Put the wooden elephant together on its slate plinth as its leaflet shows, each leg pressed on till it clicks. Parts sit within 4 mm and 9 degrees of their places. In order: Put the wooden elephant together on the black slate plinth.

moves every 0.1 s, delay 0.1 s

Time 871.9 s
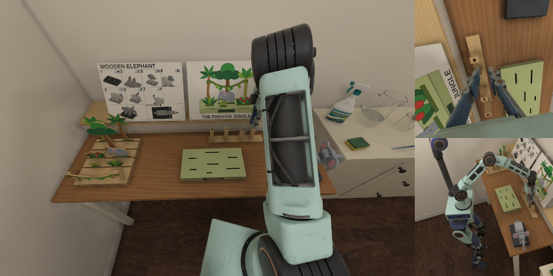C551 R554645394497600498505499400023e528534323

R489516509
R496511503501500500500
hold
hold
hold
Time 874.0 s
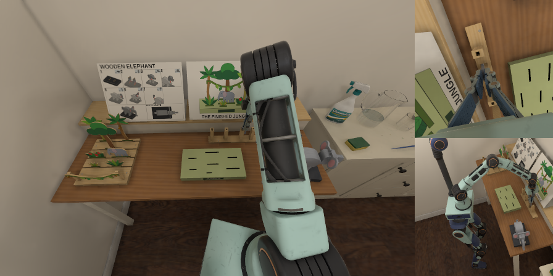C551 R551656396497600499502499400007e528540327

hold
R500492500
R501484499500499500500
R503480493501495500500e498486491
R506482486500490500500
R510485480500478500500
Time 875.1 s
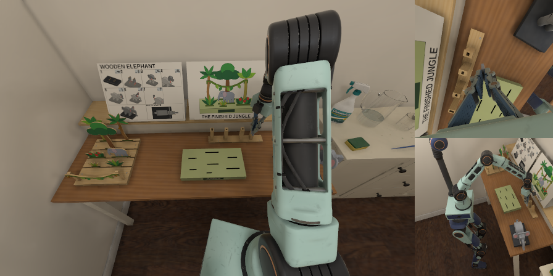C551 R560645381498600498570500429007e535525315

R515496481500462500500
R515496481500462500500
R514497482500462499500
R515496482500462500500
R516495482500462500500
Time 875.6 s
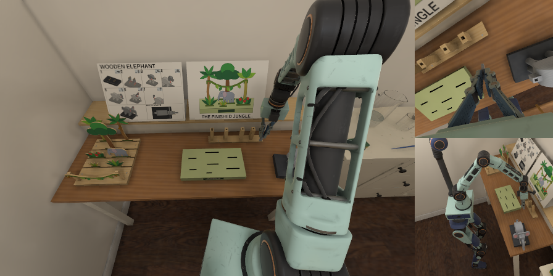C551 R568643371500600498600500493007e544518308

R517496482500462500500
R517496482501461500500
R517496483500462500500
R518495483500462500500
R518495484500461500500
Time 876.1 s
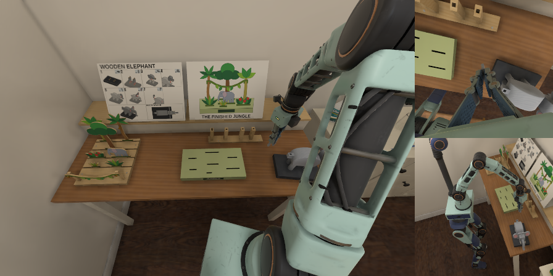C551 R577641361501600499580500561007e553513299

R519495484500461501500
R519496484500462501500
R522497483500463500500
R524499482500466500500
R520504486500477500500
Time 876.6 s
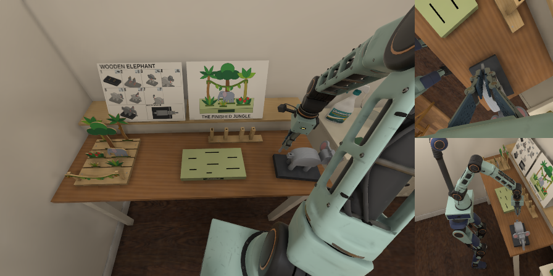C551 R588639352500600500521501598007e563511292

R514509491500489500500
R506507496500496500500
hold
R500500500
Re496500502
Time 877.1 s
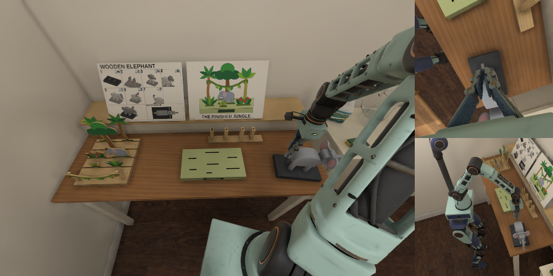C551 R592641349500600500511500599007e565512291

hold
hold
hold
R500502501
R500504501500499499500
R500506501
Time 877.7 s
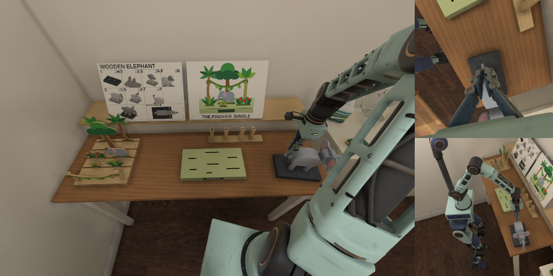C551 R592642350500600500511500599007e564512292

R500505500
R500505500
R500505500
R500505500
R500505500
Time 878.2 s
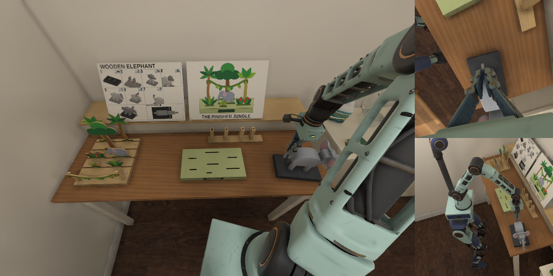C551 R592645350500600500510500599007e565513294

R500505500
R500505500
R500505500
R500505500
hold
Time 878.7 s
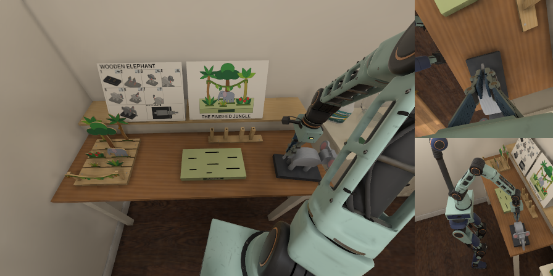C551 R592648350500600500510500599007e566514295

hold
R500501500500500500516
R500500500
hold
hold
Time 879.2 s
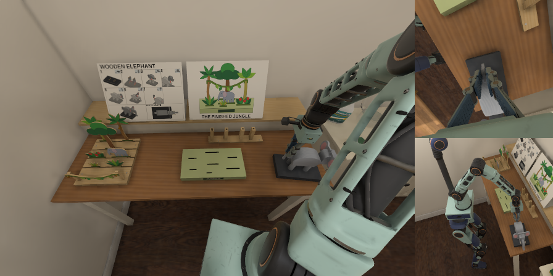C551 R592648350501600500510500599022e566514295

R500500501
hold
hold
hold
R500488500
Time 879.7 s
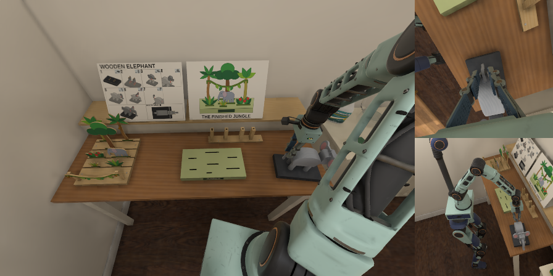C551 R592648350501600500510500599023e566514295

R500476499
R501467499
R503466498500500500540
R508465495500500500540
R515466490499500500540
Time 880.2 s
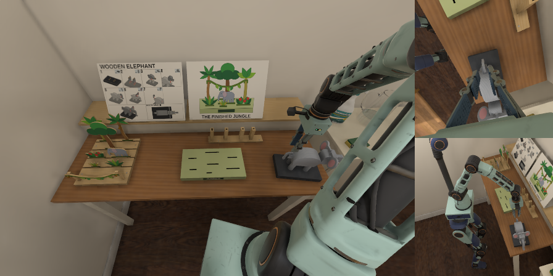C551 R594632349501600500510500599029e562508286

R525469484499500500540
R533472479500500501540
R538475475500500501540
R540478474500500500540
R539480475499500500540
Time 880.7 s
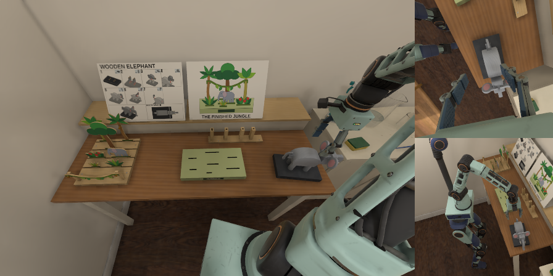C551 R611617337500600500510500599096e562505277

R536482477499500500540
R528487482500500499528
R520490487
R510495494
R503499499499500500500
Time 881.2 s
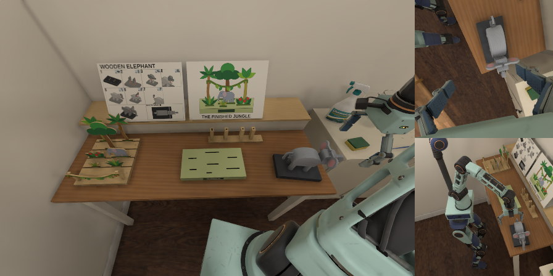C551 R624610329501600500510500599138e565504274

hold
hold
R500500500
hold
hold
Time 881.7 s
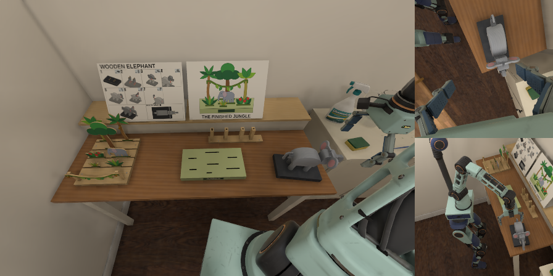C551 R624610329500600499510500600138e565505274

hold
hold
hold
hold
hold
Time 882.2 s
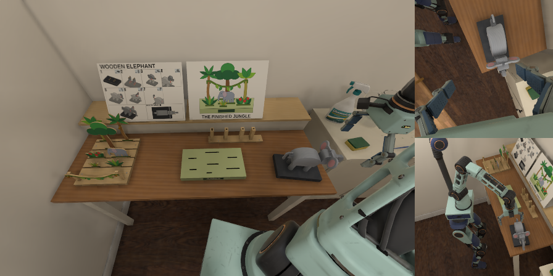C551 R624610329500600499510501599138e565505274

done
